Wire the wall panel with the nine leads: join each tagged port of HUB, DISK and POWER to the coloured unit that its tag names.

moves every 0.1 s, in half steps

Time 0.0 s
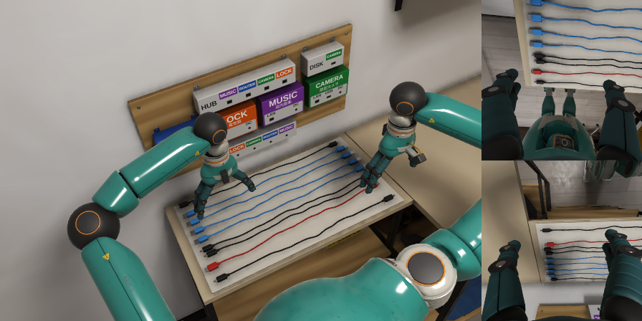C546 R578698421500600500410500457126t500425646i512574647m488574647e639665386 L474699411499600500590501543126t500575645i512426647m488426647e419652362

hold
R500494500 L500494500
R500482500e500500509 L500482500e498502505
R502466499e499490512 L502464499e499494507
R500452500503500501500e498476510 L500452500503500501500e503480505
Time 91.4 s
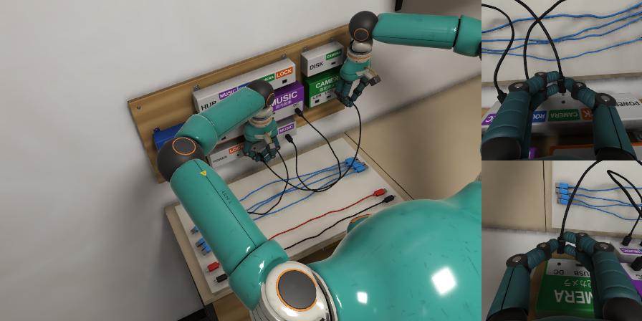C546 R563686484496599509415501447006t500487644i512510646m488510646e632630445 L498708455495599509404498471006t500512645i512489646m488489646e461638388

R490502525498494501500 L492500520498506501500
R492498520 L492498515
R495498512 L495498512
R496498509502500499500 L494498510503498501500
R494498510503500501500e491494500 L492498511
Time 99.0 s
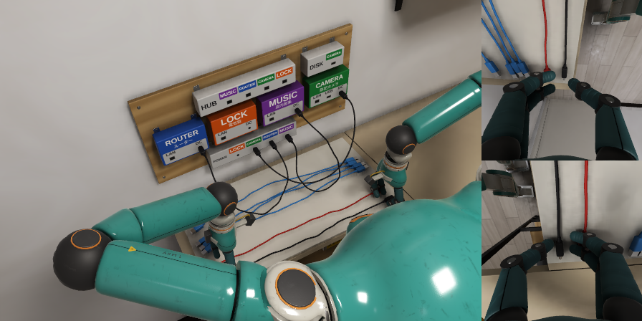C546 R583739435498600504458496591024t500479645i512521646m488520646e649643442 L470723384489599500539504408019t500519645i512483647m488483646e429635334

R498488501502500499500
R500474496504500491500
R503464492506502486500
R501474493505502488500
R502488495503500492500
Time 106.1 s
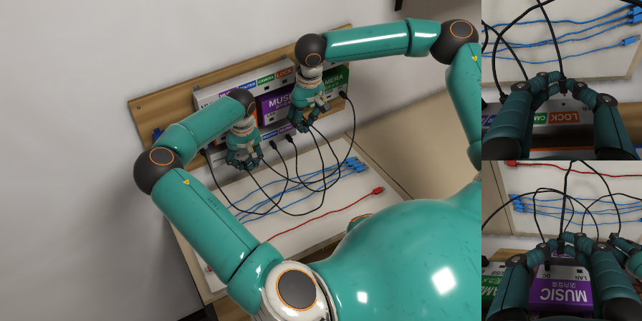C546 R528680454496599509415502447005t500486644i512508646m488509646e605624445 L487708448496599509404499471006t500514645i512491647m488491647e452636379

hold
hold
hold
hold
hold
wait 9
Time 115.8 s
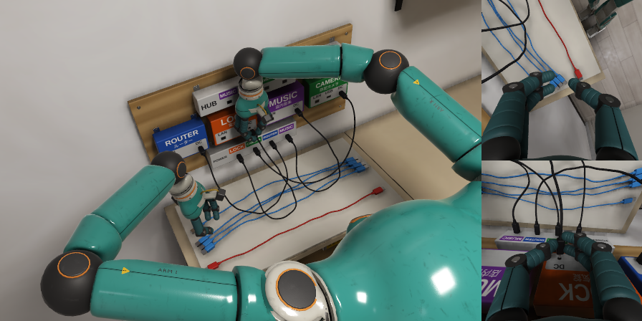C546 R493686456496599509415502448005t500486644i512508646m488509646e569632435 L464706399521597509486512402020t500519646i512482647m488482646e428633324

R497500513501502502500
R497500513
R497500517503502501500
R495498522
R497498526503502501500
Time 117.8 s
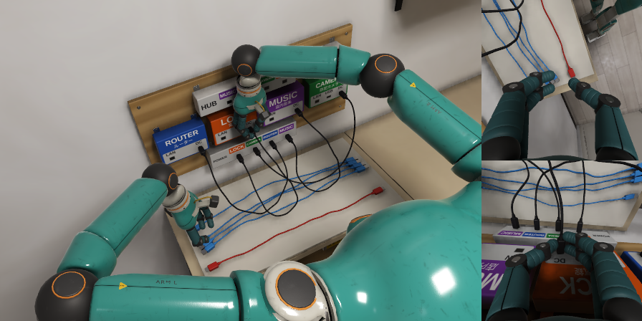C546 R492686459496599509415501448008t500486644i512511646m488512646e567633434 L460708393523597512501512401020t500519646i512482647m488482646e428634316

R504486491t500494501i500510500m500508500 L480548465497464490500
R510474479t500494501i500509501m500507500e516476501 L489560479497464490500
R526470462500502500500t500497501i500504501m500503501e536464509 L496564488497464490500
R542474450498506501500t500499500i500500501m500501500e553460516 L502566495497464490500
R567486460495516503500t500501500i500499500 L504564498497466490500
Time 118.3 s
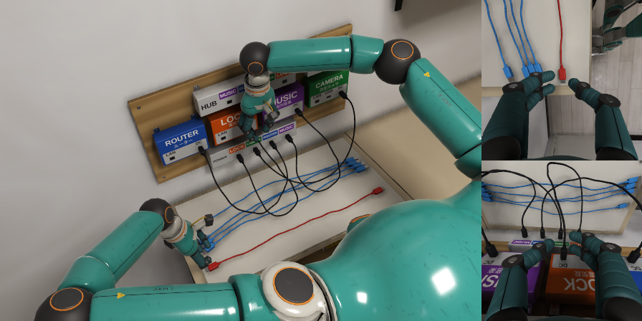C546 R499680450496600509413501450021t500480645i512519647m488519647e574627436 L458724388527595518535507406020t500519646i512482647m488482646e428638311

R582490477491526504500t500501500m500499500 L504552503498472492500
R591504490488534504500 L503534501500484496500
R589504496489536505500 L501514502
R587504495489536505500e594490518
R587506495488536504500e590492511
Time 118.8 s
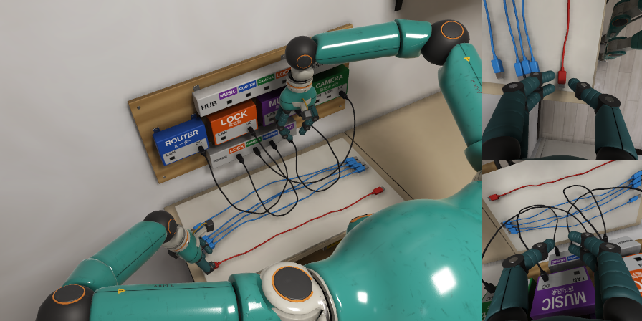C546 R523680447492600502402493480020t500481645i512518647m488518647e600623444 L459731389528594520544506411020t500519646i512482647m488482646e427639313

R586506497488538504500e593498507
R586506497489538505500e596502504
R586514497488536504500e597508497
R586512497488536504500e596506490
R585514496488536504500e593508485
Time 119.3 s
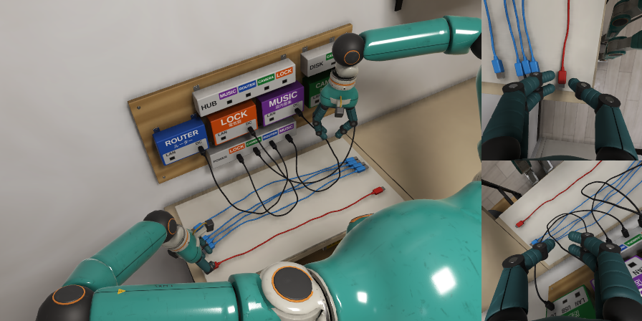C546 R546683446487599495402488516020t500481645i512518647m488518647e626623444 L459731389528594520544506410020t500519646i512482647m488482646e427639313

R585520496489536505500e590512480
R583524497489536505500
R581530497488536504500
R577536497490536503500
R574544497491536504500
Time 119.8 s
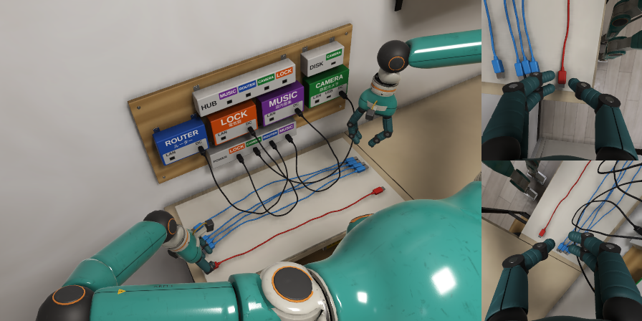C546 R568691445480598491414487549020t500481645i512518647m488518647e651628436 L459731389528594520544506410020t500519646i512482647m488482646e427639312

R567552496489536505500
R559562497489536505500
R546572497490536503500
R535576498491536504500
R523580497489536505500
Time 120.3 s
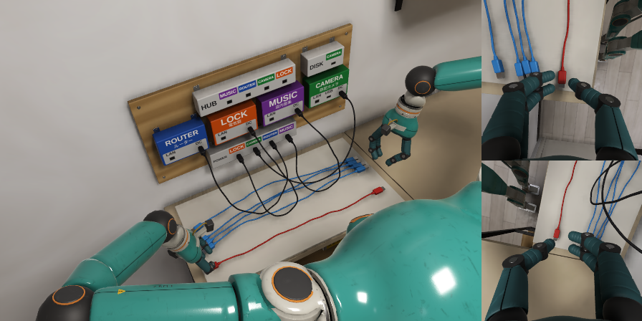C546 R580707445473596490434489574020t500481645i512518647m488518647e666635428 L459731389528594520544506410020t500519646i512482647m488482646e427639312

R514584497489536505500
R507586496491534504500e499518507
R503580496493528504500e493516513
R499558498496518502500e493514513
R500536500498510501500e496512509
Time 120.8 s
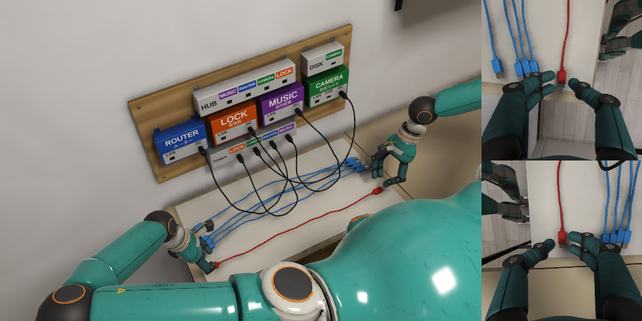C546 R582728444467594490457494590020t500481645i512518647m488518647e666640430 L459731389528594520544506410020t500519646i512482647m488482646e427639313

R500514500e495500503
Re496498502
hold
hold
R483510493 L517510507
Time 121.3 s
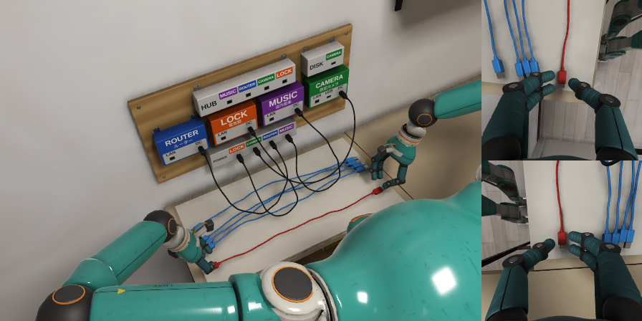C546 R581730444467594491458494591020t500481645i512518647m488518647e665640430 L459731389528594520544506411020t500519646i512482647m488482646e427639313

R467520487 L534520514
R462526486 L540526518
R464528487 L536526518
R477528489 L523528511
R491524496 L512526505500502500500
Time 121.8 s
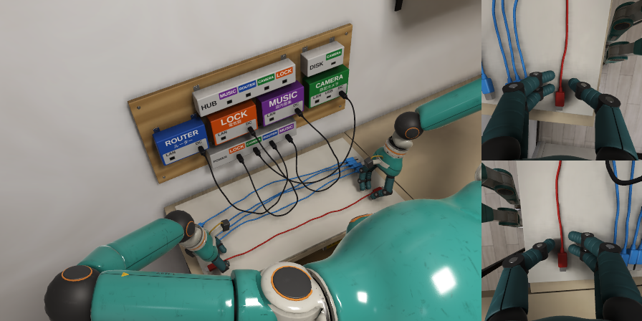C546 R573737441467594491458494591020t500481645i512518647m488518647e657644437 L467738393528594520544506410020t500519646i512482647m488482646e426642322

R498516496 L504518500
R501508493 L504508496500500500500
R504504487 L505504488
R510502479 L508502480
R514502471 L512500474
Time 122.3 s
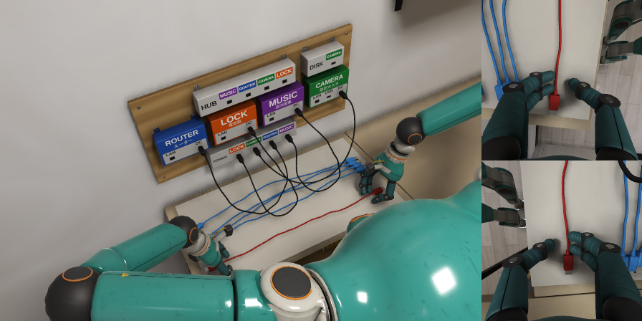C546 R574739437466594491458494591021t500481645i512518647m488519647e658645437 L469740390528594520544506410021t500519646i512482647m488481646e426643322

R516498470 L513496473m500501500
R511484486 L504480489
R504472509498500501500 L487466511501498497500
R502474544496500509500 L465470537504488494500
R500484572491500518500 L447482555507476487500
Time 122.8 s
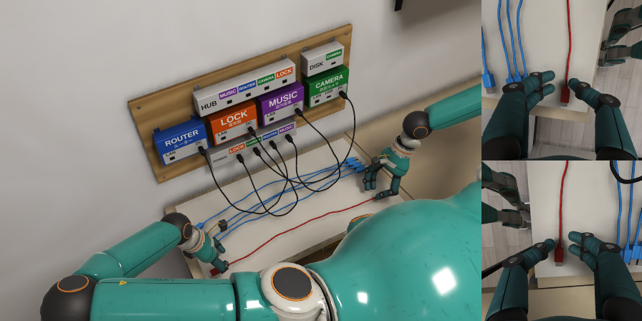C546 R576734440462592489459494591020t500481645i512518647m488518647e662643434 L465734392530593524549506413020t500519646i512482647m488482646e426641318

R501494582487500527500 L441490565509472487500e500500513
R501498582486500534500 L445494561509472487500
R503502581485500537500 L464496540506480490500
R502502580485500537500 L483500515
R501502569487500531500
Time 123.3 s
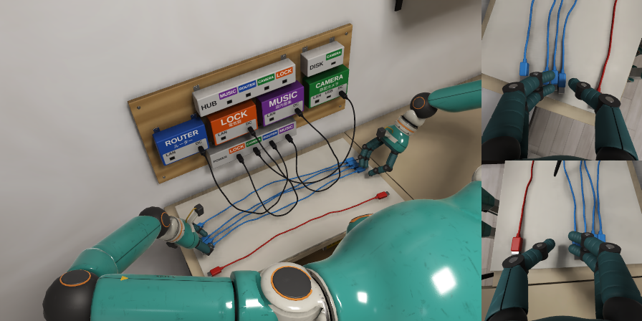C546 R576733460439576478461495592020t500481645i512518647m488518647e663650434 L456733403533588533564505423020t500519646i512482647m488482646e426642320

R499500556491500527500 L500500500
R499500534495500516500
hold
hold
hold
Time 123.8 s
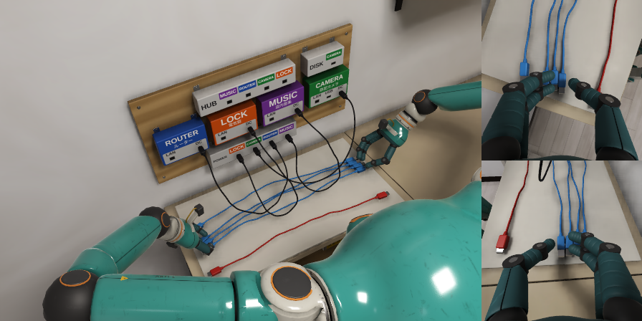C546 R576733468430567475461494592020t500481645i512518647m488518647e662656436 L456733403533588533564506423020t500519646i512482647m488482646e426642320

hold
hold
R494498492511500504500 L525506510507500505500
R482498482521500510500 L549514522512502510500
R468504471523500511500 L555518524
R456510466520500508500 L544522521503500501500
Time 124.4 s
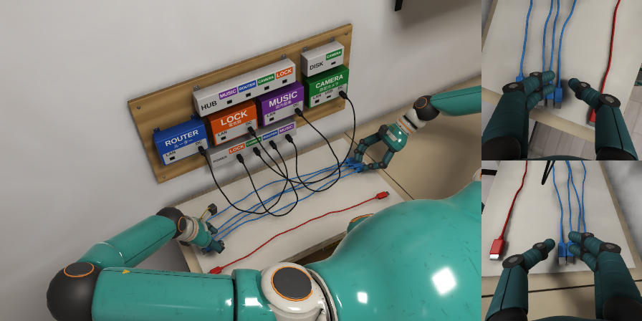C546 R572733465427566483462481591020t500481645i512518647m488518647e664656434 L464735407529588538563512423020t500519646i512482647m488482646e426643325

R461518470 L525524514
R471522483 L511522508e501504524
R482522491e494522505 L504516500
R488520495e496522504 L506506495
R497512495497500499500e500516500 L511502486
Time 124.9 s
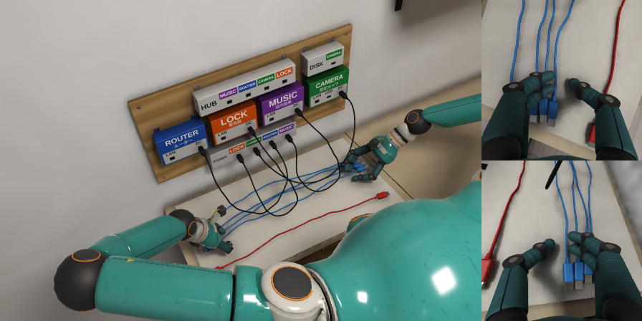C546 R565738460425565486462477590020t500481645i512518647m488518647e663660435 L468740408529588538563512423020t500519646i512482647m488482646e426644330

R502504490494500496500 L514500479496500497500
R509500482488500495500 L513494480494500496500t500501500
R514498475486500494500 L505486484495500498500
R515490481488500495500 L483474484491500504500
R515480495492500497500m500497499 L462470481485500510500
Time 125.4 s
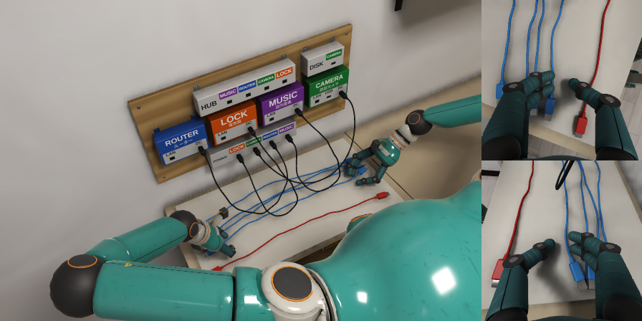C546 R567738456428566480462486591021t500481645i512518647m488520647e664659434 L469738404530589535563509423020t500519646i512482647m488482647e426642327

R529474519492500497500 L453474481485498510500
R548478539491500496500 L458482483487498509500
R550486538492500497500 L475490490
R537492529495500498500
R520496517
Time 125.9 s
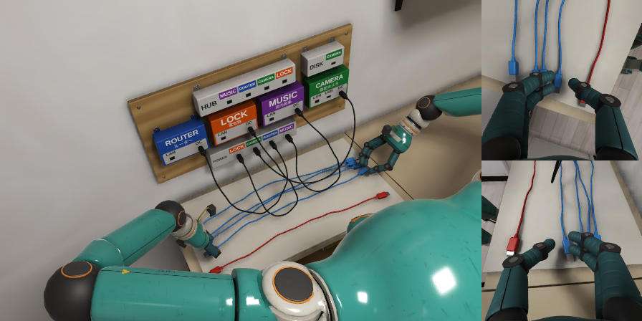C546 R577733463430567475462494592019t500481645i512518647m488518646e666657432 L460733400523594526563506423020t500519646i512482647m488482647e426640323

hold
hold
hold
R490502494506490504500 L508504507501504502500
R480504487513482507500 L518508513504508503500
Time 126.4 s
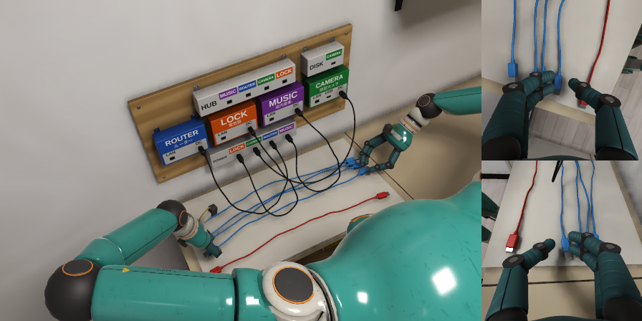C546 R576733463430566474457490590019t500481645i512518647m488518646e666657433 L461733401523594526562506422020t500519646i512482647m488482647e426640324

R473508482516476510500 L524512517504510504500
R471508481518474509500 L527514518504510504500
R475512486513482507500 L521518514504508503500
R482518491 L513520509504504503500
R487522493501498502500e487508511 L507522505503502501500
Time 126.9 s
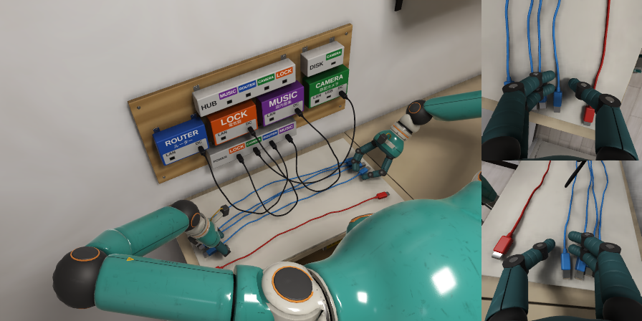C546 R570736459430565471446478581019t500481645i512518647m488518646e663662435 L466738404522593528556511418020t500519646i512482647m488482647e426642331

R490518494499500498500e487504511 L505520502e503502514
R495510494492500493500 L503512496496500497500
R503500492486500489500 L506502495496500496500
R509500482483500488500 L509502487494500496500
R513498471484500490500 L511500481495500498500
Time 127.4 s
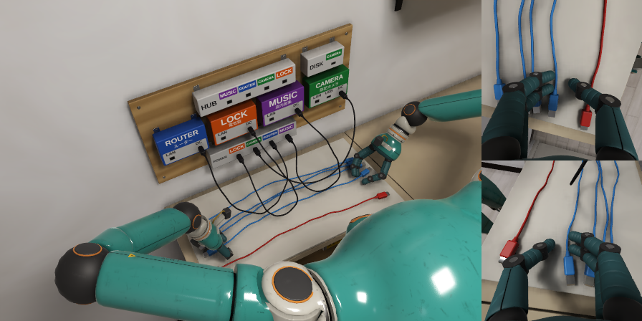C546 R570738456435567464444490582020t500481645i512518647m488519647e660662437 L468740403524594525556507417021t500519645i512482647m488480647e426642332

R518500460490500494500 L514502479496500497500
R522500451m500499500 L516502479m500503500
R523500448 L516502479
R520498454 L514500479
R513488473m500498500 L506490486498500501500m500505499
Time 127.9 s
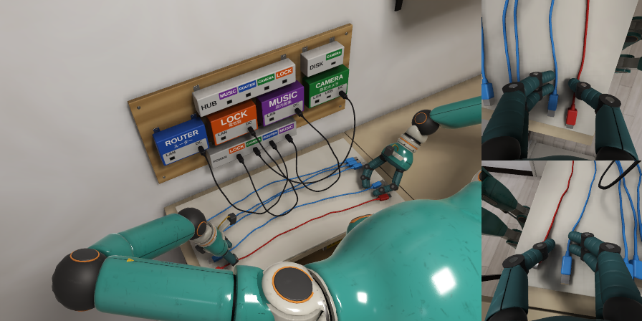C546 R576738444436567462444494583020t500481645i512518647m488519647e666658432 L472739397525594524556506417021t500519645i512482647m488481647e426642330

R504478491503500496500m500498500 L502480495496500504500m500505499
R498478501510500484500m500499500 L496478500489498514500m500501499
R499488503516502474500 L493484499482498522500m500499500
R500492504519502471500e487466506 L489488501478498529500
R498494505521502470500 L487490502478498531500
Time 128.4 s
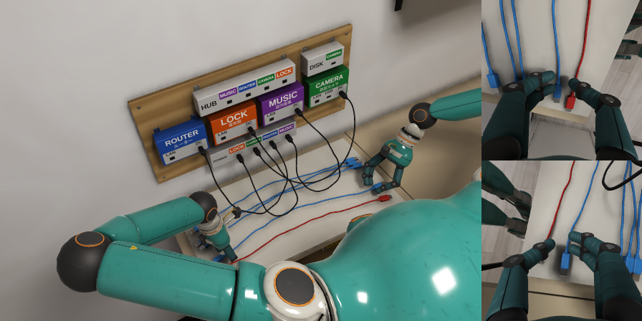C546 R576734444448580470444494583019t500481645i512518647m488518647e666651432 L470735397510599513556505417020t500519646i512482647m488483646e428639336

R498494505522502467500 L487490500477498529500
R499498503522502467500 L486492498478498527500
R498492505522502467500 L489490501487498518500
R498494505522502467500 L496496500494500510500
R499494507522502467500
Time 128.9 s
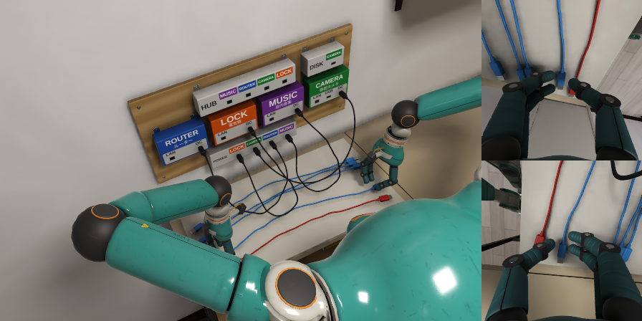C546 R577733445477597490443495582019t500481645i512518647m488518647e659647437 L466733396489599498556504417020t500519646i512482647m488483646e431636347

R499494507522504467500
R499494507522504469500e450490529
R498494505521502470500
R498496505515502477500
R499496503510502484500
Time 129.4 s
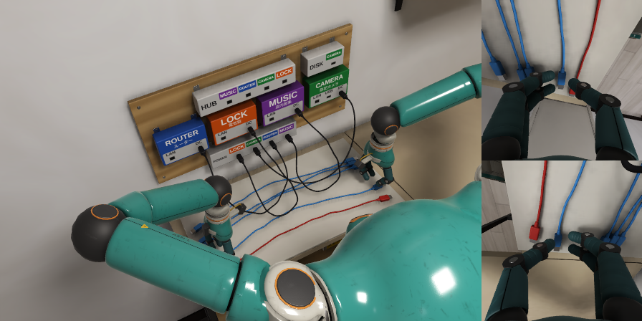C546 R577732447501600507444495583019t500481645i512518647m488518647e646646444 L466733396489599498556504417020t500519646i512482647m488483646e431636347

R503500501504500491500
R500500500
L500500500
hold
R500500500500502500500t500499500i500501500m500501500
R502504499500508500500 L497508499500502500500e501496502
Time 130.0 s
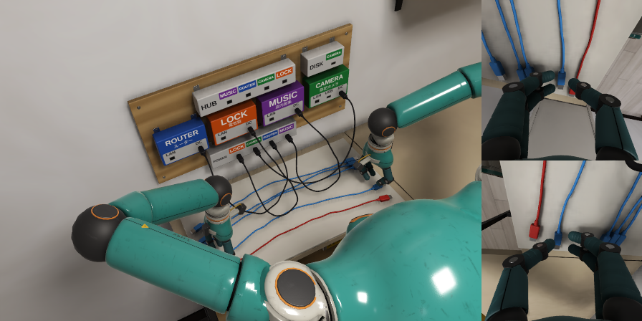C546 R577732447505599509444496583020t500481645i512518647m488518647e644646445 L466733396489599498556504417020t500519646i512482647m488483646e431636347

R504510498500514500500 L494514496500504500500
R508516498500520500500 L494518496500506500500
R508520498500524500500 L495522498
R506522499500518500500 L496520500500502500500
R504522500500510500500 L497516499
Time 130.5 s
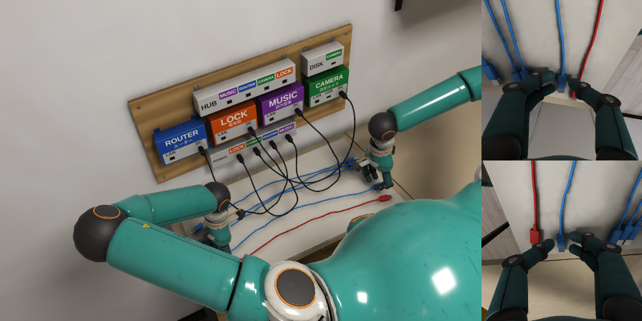C546 R579736447507599508459496591021t500480645i512519647m488518647e644648445 L465738396489599498553504415020t500519646i512482647m488483646e431638348

R503518501 L499512498
R501514502 L499510498
R500508500
R500502500
hold
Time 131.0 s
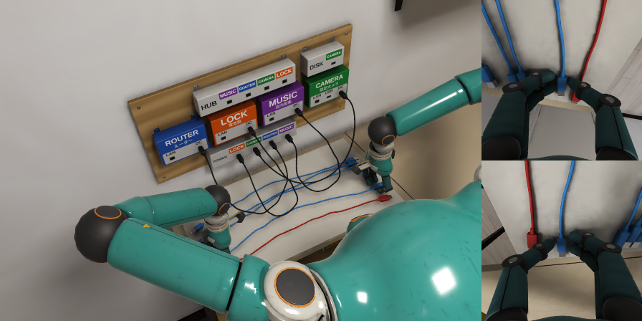C546 R579739447507599508460496592021t500480645i512519647m488518647e644650446 L465740396489599498553504415020t500519646i512482647m488483646e431639349

hold
R500502500t500505500i500495500m500494500 L501502502t500495500i500505500m500505500
R501504502 L501504502
R501506502t500505500i500495500 L500506500t500495500i500505500m500505500
Rt500505500i500495500m500494500 L500506500t500495500i500505500m500505500
Rt500501500i500495500m500499500 Lt500499500i500503500m500501500
